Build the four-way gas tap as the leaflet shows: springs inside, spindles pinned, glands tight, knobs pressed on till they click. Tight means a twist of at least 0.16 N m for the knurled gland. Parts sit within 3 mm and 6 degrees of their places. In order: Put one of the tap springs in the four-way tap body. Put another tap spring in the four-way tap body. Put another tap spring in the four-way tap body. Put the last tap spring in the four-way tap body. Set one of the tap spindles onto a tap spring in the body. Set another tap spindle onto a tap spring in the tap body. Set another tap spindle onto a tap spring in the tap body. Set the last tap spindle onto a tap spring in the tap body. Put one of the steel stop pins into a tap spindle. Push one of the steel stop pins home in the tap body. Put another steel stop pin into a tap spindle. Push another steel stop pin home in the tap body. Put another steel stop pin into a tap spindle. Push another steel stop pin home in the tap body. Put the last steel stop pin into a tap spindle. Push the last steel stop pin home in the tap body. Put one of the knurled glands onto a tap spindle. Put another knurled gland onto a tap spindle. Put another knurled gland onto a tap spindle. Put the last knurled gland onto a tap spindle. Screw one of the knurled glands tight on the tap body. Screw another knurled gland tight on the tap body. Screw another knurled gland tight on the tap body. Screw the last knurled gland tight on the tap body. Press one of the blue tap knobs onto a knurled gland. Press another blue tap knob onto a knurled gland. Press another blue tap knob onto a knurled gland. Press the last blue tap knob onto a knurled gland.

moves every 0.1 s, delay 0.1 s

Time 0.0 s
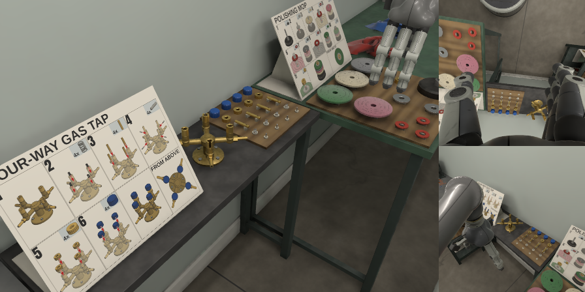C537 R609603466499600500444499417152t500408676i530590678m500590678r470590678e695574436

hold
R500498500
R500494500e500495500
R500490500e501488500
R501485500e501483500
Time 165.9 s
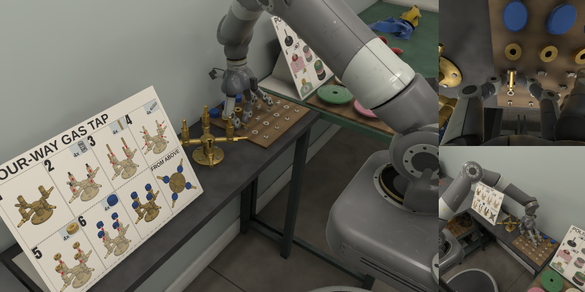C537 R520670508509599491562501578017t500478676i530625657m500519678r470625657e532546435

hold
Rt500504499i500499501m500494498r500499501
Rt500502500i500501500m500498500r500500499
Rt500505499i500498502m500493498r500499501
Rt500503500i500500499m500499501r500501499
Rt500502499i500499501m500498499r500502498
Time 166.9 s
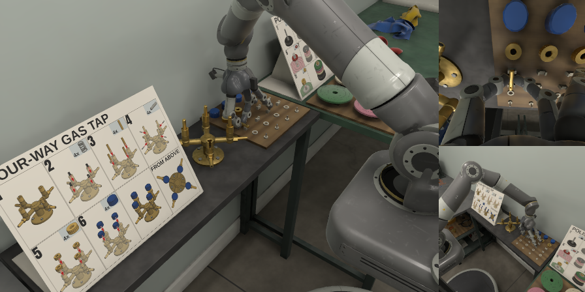C537 R520670509509599491562501578004t500484675i530619662m500512676r470616664e532546435

Rt500512495i500492506r500495504
Ri500492505r500495503
Rt500511496i500493505
Ri500494504r500498501
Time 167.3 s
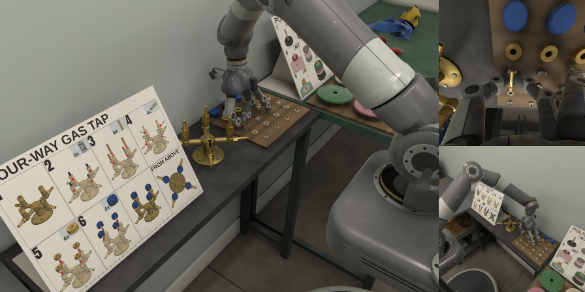C537 R520670509509599491562501578004t500484675i530609669m500512676r470609669e532546435

Ri500494503r500494503
Ri500499500r500493504
R500498500i500499500r500493504
R500496500i500496502r500494503
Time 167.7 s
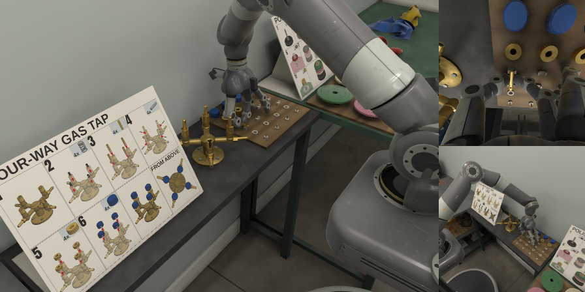C537 R520670509509599491562501578004t500484675i530604672m500512676r470603672e532546435

R500494500
R500493500
R501491500i500496502r500496501
R501488500
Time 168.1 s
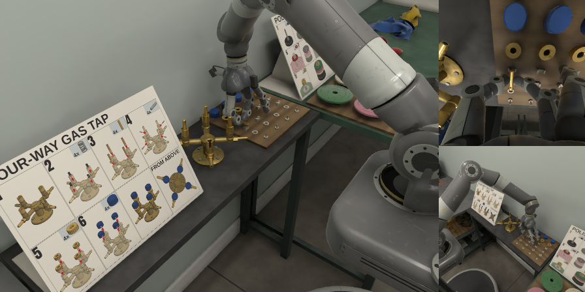C537 R520668509509599491562501578004t500484675i530600674m500512676r470598675e533544434

R500486500
R499487500i500498501r500499501
R500489500
R500490501
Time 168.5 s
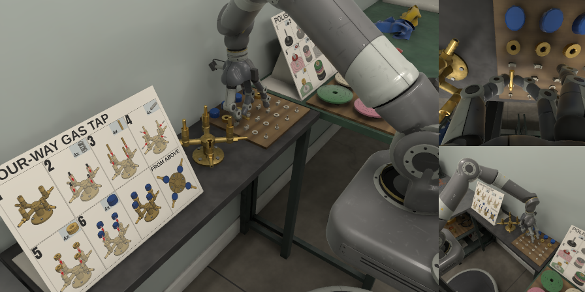C537 R520662508509599491562501578004t500484675i530597676m500512676r470595676e534542432

R500493501
R500496500
hold
R501499500
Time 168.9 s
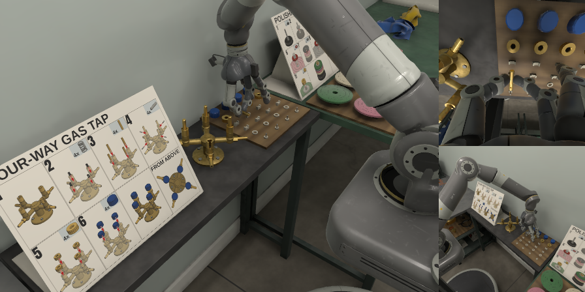C537 R520659509509599491562501578004t500484675i530597676m500512676r470595676e535541432

hold
hold
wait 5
R500495499501502502500
R500489498502505504500
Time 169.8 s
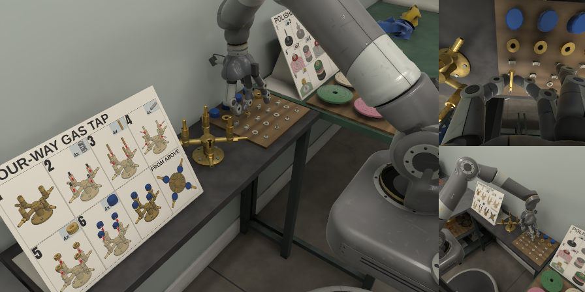C537 R520659509508599491563502578004t500484675i530597676m500512676r470595676e536540431

R501482496504509507500
R501479496505511509500
R501479495504511510500
R500480494504511510500
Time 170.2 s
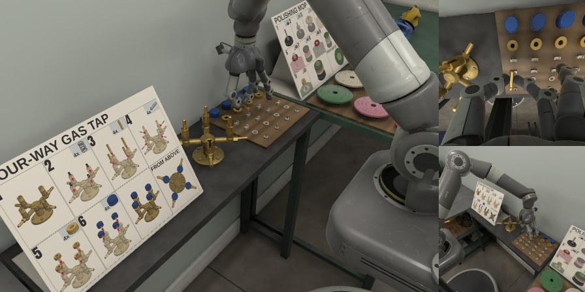C537 R520650507494600498574506567004t500484675i530597676m500512676r470595676e543530426

R499483492505512510500
R497485490505512510500
R496485490504511510500
R496485490504511510500
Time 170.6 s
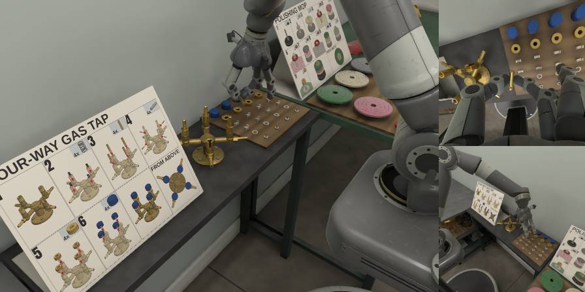C537 R519643503479598507583514554004t500484675i530597676m500512676r470595676e552521417

R495485489505512510500
R495485489505512510500
R495486489504511510500
R496487490504511510500
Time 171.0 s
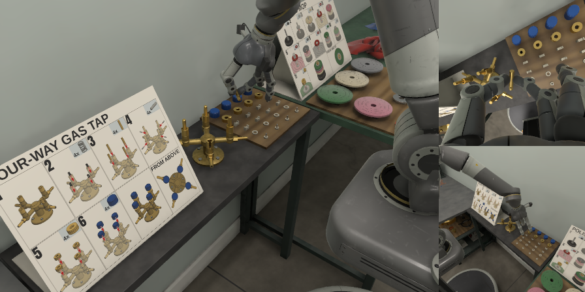C537 R516636499467592519589524539004t500485675i530597676m500512676r470595676e563514409

R497488491504510508500
R497490492503508507500
R497493494503506505500
R498495496502504504500
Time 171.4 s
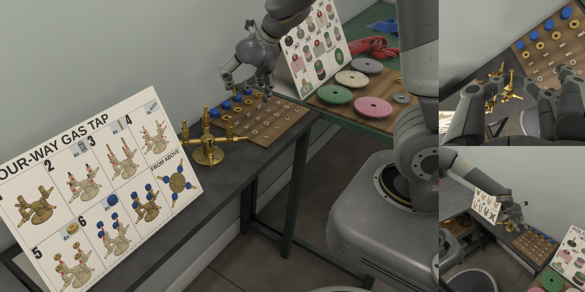C537 R515632495460587529590532529004t500485675i530597676m500512676r470595676e572510404

R499497498
R500499499500501500500
hold
hold
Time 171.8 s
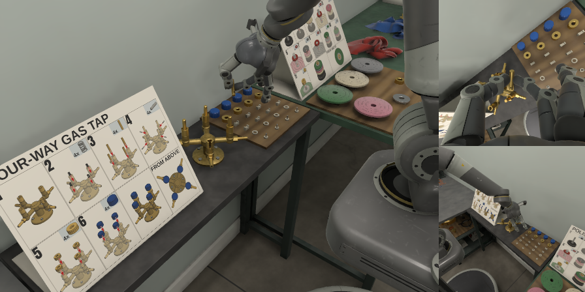C537 R514631495459586530590533527004t500485675i530597676m500512676r470595676e574509403

hold
R499500500
R496500499501500501500
R492499496503500501500
R489499494505500500500
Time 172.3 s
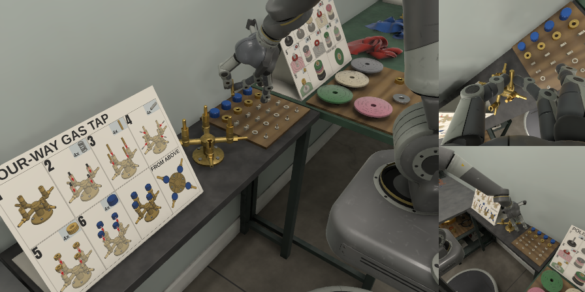C537 R513631494459585532590534527004t500485675i530597676m500512676r470595676e574509403

R486499491506500500500
R485499489507501500500
R485498488508501501500
R485498485508501501500
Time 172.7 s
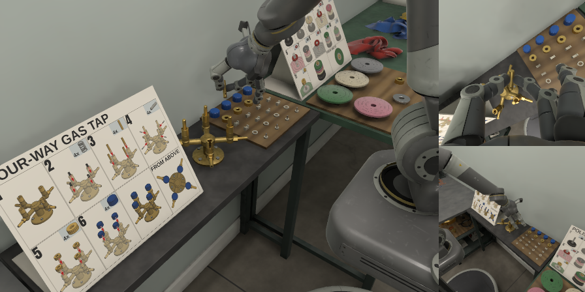C537 R507630490459582540590531530004t500485675i530596676m500512676r470595676e576509400

R486497484508501500500
R487497482509501499500
R490496481509501499500e505497491
R493495480509501499500
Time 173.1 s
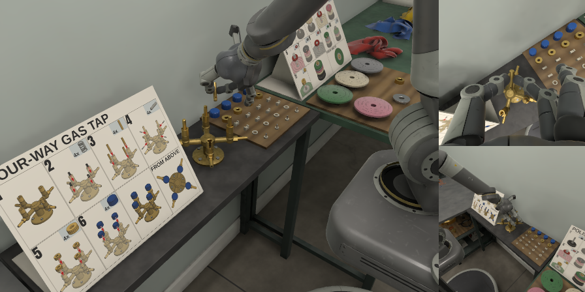C537 R501629483459576551591526533004t500485675i530596676m500512676r470595676e578508396

R497495482509502499500
R497495483508502499500
R498495484507501499500
R501496486506501499500
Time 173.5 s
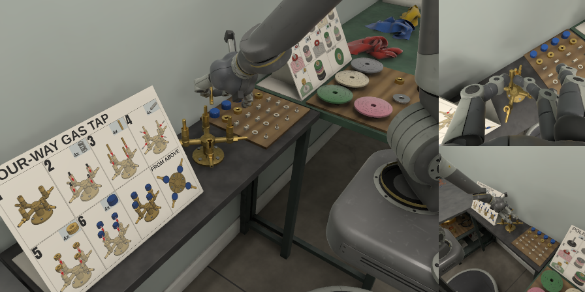C537 R499627475462569561592521534004t500485675i530596676m500512676r470595677e581507394

R502497488505501499500
R502498491504501499500
R501498495
R500499498501501500500
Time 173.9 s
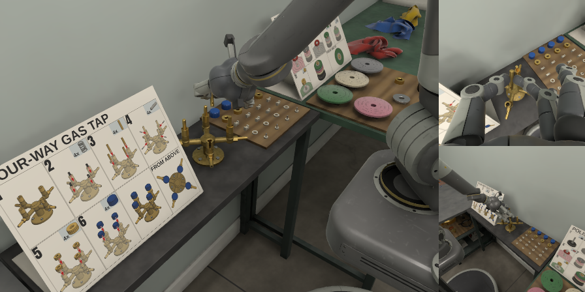C537 R500625471464565567593517534004t500485675i530596676m500512676r470595677e583507393

hold
hold
hold
hold
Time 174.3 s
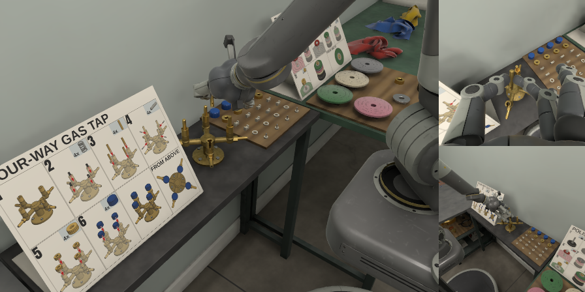C537 R500625470464565567593517533004t500485675i530596676m500512676r470595677e582507393

R501503497503501500500
R501507492507502500500t500512495i500499500m500485494
R500510487510502500500
R500513484513503500500
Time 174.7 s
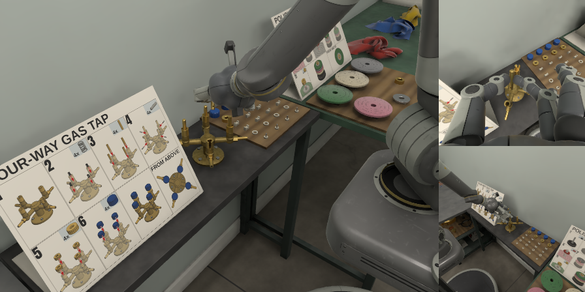C537 R500628467466558574594514533004t500485675i530595676m500512677r470595677e576508391

R500514483514504500500
R499514482515504500500
R500515483515504500500
R500515484514504501500
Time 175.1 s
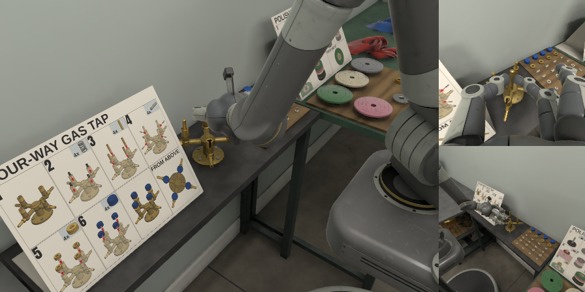C537 R500634460470541586595507529004t500485675i530595676m500512677r470595677e555515381

R499516488514504501500
R497516491514504500500
R496515495513504500500
R496513498511503500500
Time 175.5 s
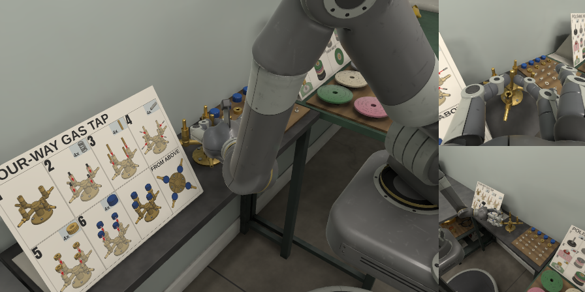C537 R499640456476522595597502525004t500485675i530595676m500512677r470595677e534531368

R497510500508502500500
R497507500505501500500
hold
R500501501501500500500
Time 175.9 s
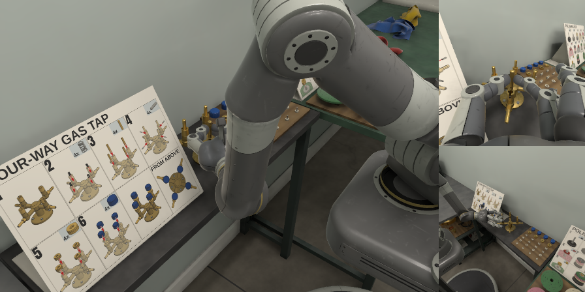C537 R498643456477513597597500523004t500485675i530595676m500512677r470595677e527540363

hold
hold
hold
hold
hold
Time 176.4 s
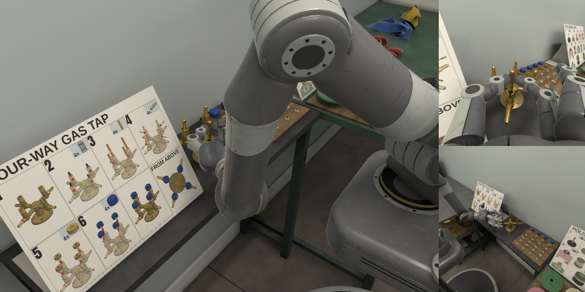C537 R498643456477513597597500523004t500485675i530595676m500512677r470595677e526541363

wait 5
R500501500500501500500
R500502500500502500500
R499503500500502500500
R499504500500502500500
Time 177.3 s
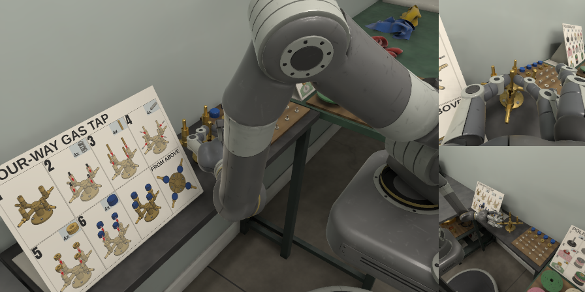C537 R498644456480513597598500521004t500485675i530595676m500512677r470595677e526541363

R500504500
R500504500500501500500
R500504500
R500504500
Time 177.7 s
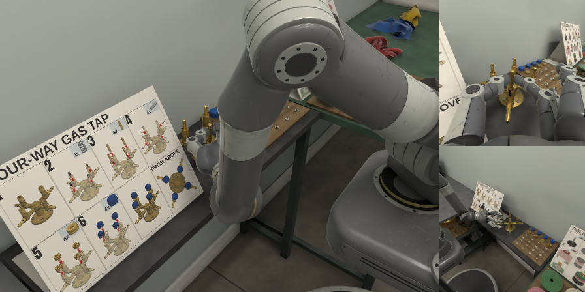C537 R498646456481513597598500519004t500485675i530595676m500512677r470595677e524543363

R500504500
R500504500
R500504500
R500504500
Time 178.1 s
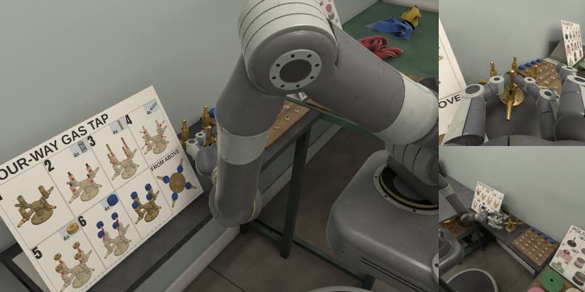C537 R498648456481513597598500519004t500485675i530595676m500512677r470595677e523545362

R500503500
R500502500
R501502500
hold
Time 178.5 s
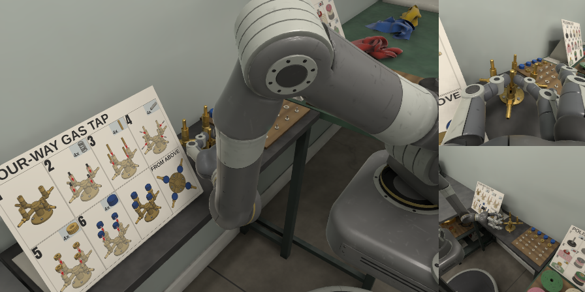C537 R498649456481513597598500519004t500485675i530595676m500512677r470595677e522546362

hold
R500500500
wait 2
Rt500506498m500491497
Rt500501500m500499500
Rt500499500m500501500
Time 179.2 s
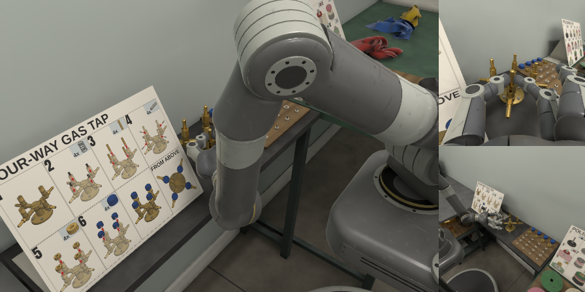C537 R498649456481513597598500519004t500485675i530595676m500513677r470595677e522546362

Rt500497500m500502500
Rt500496499m500503499
Rt500496500m500504500
Ri500504498r500504498
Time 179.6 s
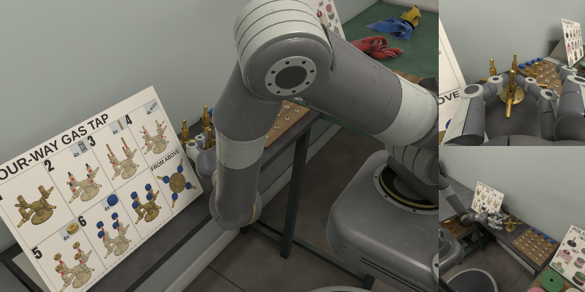C537 R498649456481513597598500519010t500482675i530595676m500515677r470595677e522546362

Rt500497501i500516491m500504501r500516491
Rt500497501i500520489r500519489
Ri500519488r500519488
Ri500515489m500502500r500515489
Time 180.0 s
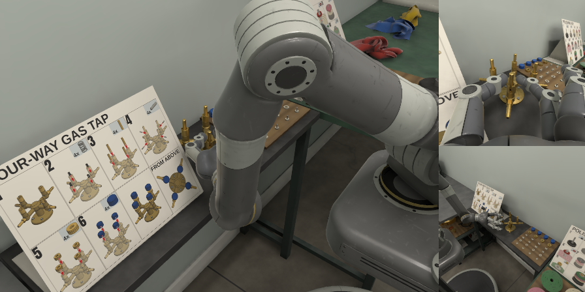C537 R498649456481513597598500519017t500479676i530612667m500519678r470610668e522546362

Ri500506494r500511491
Rt500499500i500509492r500508494
Ri500505496
Rt500499500r500502498
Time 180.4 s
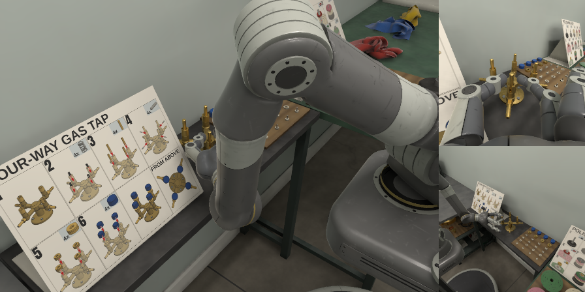C537 R498649456481513597598500519020t500478676i530620661m500521678r470624658e522546362

Ri500504496
Ri500502498
hold
R500498500
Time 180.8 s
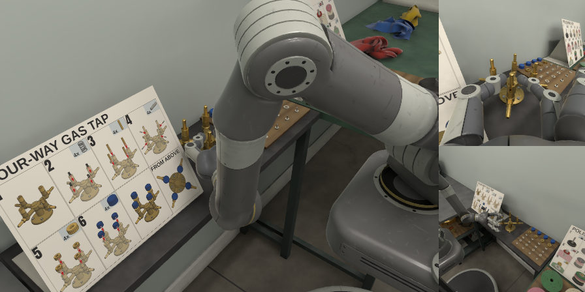C537 R498649456481513597598500519020t500477676i530624657m500521678r470624657e522546362

R500493500e501493498
R500485500e501485498
R500478500e502479499
R500476501e503476500
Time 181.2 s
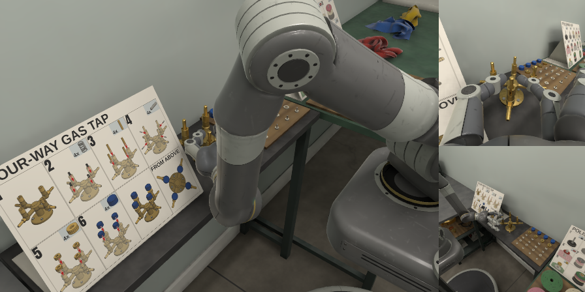C537 R498644456481513597598500519020t500477676i530624657m500521678r470624657e523540362

R500479500e501479500
R501484500e498483500
R500491500e495490500
hold
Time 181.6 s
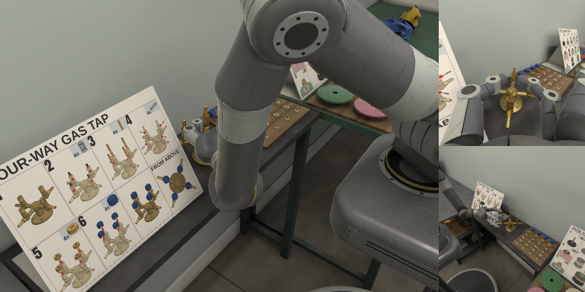C537 R498636456481513597598500519020t500477676i530624657m500521678r470624657e522533362

R500500500
hold
hold
R501500501
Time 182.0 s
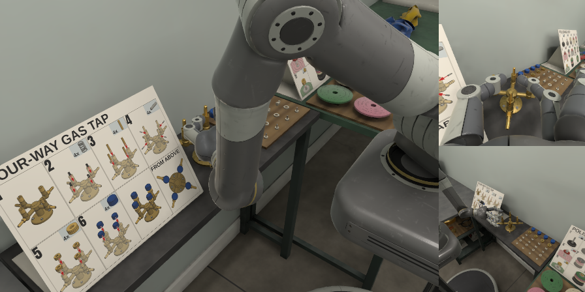C537 R498636456481513597598500519020t500477676i530624657m500521678r470624657e522533362

R506501501
R512503502500501499500
R519505504
R524507505500502499500
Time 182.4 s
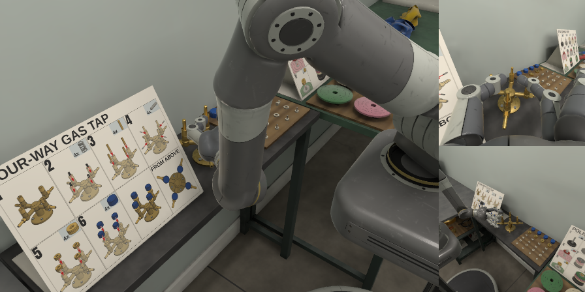C537 R501637457482513598598499518020t500477676i530624657m500521678r470624657e521534362

R526507504
R527507504499502499500t500501500
R527508505499502499500t500501500
R525508506500502499500t500501500
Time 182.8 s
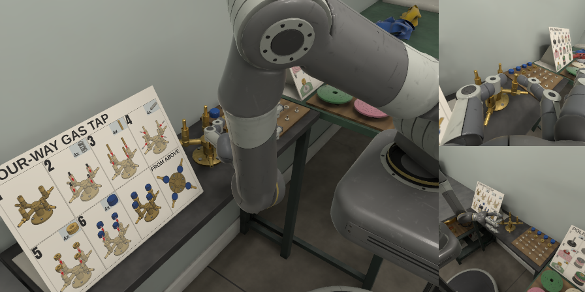C537 R513640459485514598599498516020t500477676i530624657m500521678r470624657e519537362

R524510507500503499500t500499500
R523512508t500499500
R521513510500502499500
R519515511500502499500t500501500
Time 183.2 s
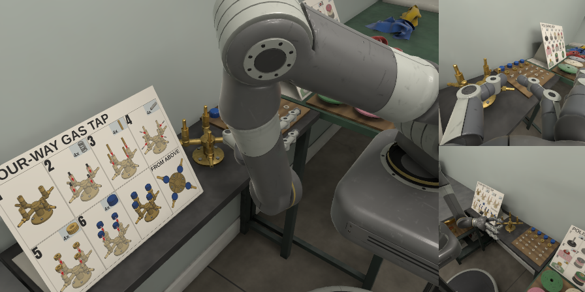C537 R524645462487514598599497513020t500477676i530624657m500521678r470624657e513545364

R517517512499502499500t500504499i500498501m500495499r500499502
R517518513499502499500t500501500i500500499m500501500r500501500
R516518514499502499500t500504498i500498501m500494498r500498502
R516518514500502499500t500499501i500502499m500501501r500500499e487525515
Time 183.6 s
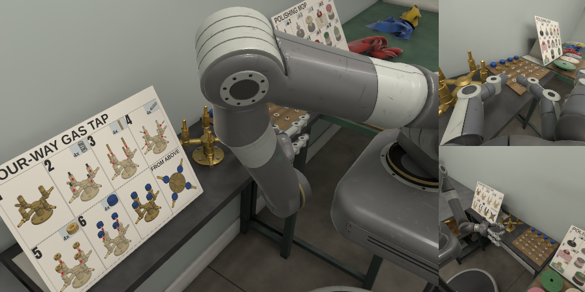C537 R532653468490514599599496510017t500479675i530623658m500519677r470625657e507557368

R516518514500502499500i500501500
R516518514t500498501i500501499r500503497
R516518514499501499500r500505496
R515518515499502499500
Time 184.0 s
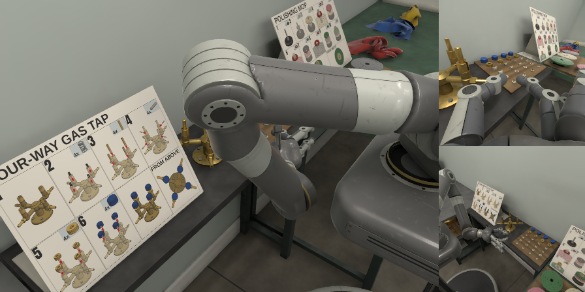C537 R539661474493514599600495508018t500478676i530624657m500519678r470620661e502570374

R512519516
R509519516
R503515515
R499511514
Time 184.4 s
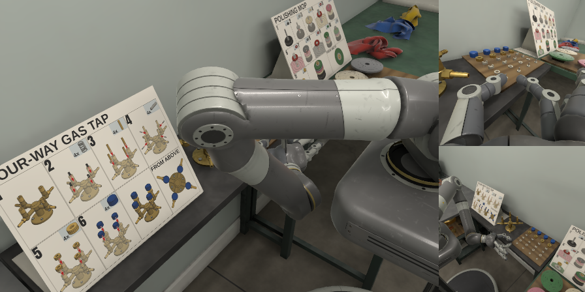C537 R544669481495514599600494506018t500478676i530624657m500519678r470625657e500581380

R496506511
R495502508
hold
hold
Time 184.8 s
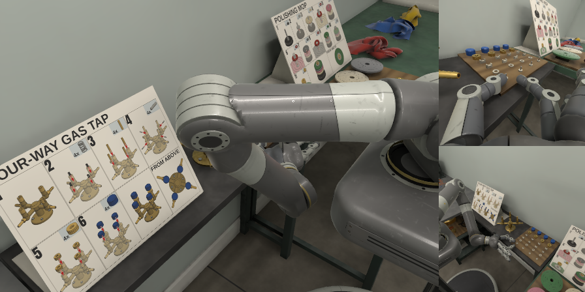C537 R542671486495515599600494506018t500478676i530624657m500520678r470625657e499582382

R500500500
hold
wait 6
R499500501
R498501502
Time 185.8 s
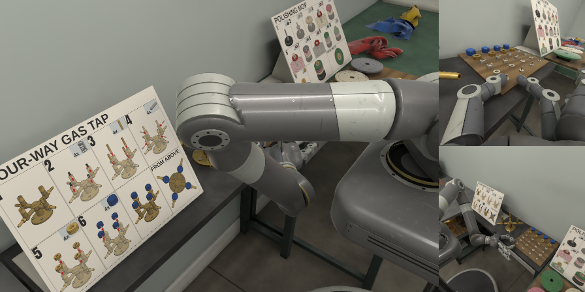C537 R542671486494515599600494506018t500478676i530624657m500520678r470625657e499582382

R498501503
R498501503t500501500e500500505
R497501504
R496501504
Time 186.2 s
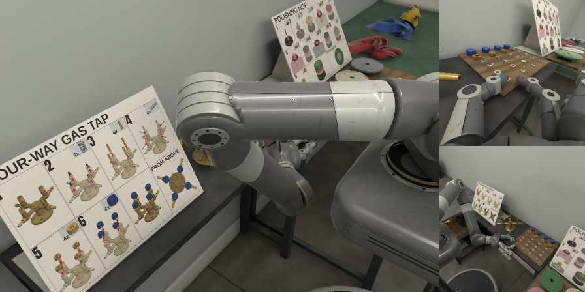C537 R541672487495515599600494506018t500478676i530624657m500520678r470625657e499582384

R497501504
R498500504t500501500m500499500
R498500505
R498501505
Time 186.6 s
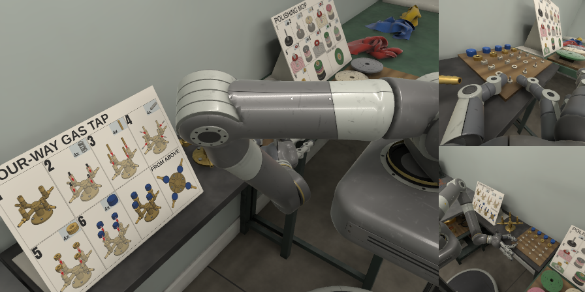C537 R539672489495515599600494506017t500479676i530624657m500519678r470625657e499582385

R499501504
R499500503t500501500m500499500
R499500502
R499500502
